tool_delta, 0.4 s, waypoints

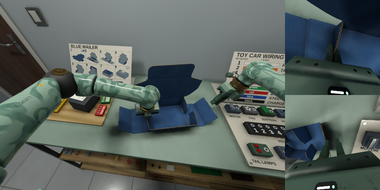R 398 441 375, -33 94 2, 94 32 12, 20. L 19 498 327, -2 97 23, 99 -1 12, 2. Base. Head 8 46. Camera 1319, 0 72 70, 100 0 0

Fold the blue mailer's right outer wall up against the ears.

R499488537520494503508 L499498511500498500498 B500500500
